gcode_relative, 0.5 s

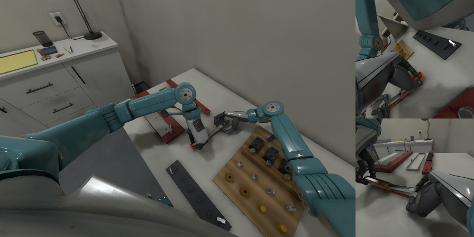R 520 -65 -2, -58 40 -71, 57 82 0, 9, tips 19 30 107, 18 62 108, 7 45 63. L 392 23 29, -1 0 -100, 59 81 -1, 4, tips 15 -33 124, 16 -59 126, 7 -45 62. Base. Camera 173 24 488, 56 20 -80, 33 -94 0

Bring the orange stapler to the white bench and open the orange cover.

T1 G91 G1 X3.9 Y-2.2 Z7.0 A0.0 B0.0 C0.0 S12.3
T1 M100 (thumb) 0.6 -11.8 4.3
T1 M100 (index) -1.3 11.6 4.8
T2 G91 G1 X-0.2 Y0.0 Z4.5 A0.0 B0.0 C0.0 S7.8
T2 M100 (thumb) -2.0 20.6 6.1
T2 M100 (index) -3.2 -19.9 6.7
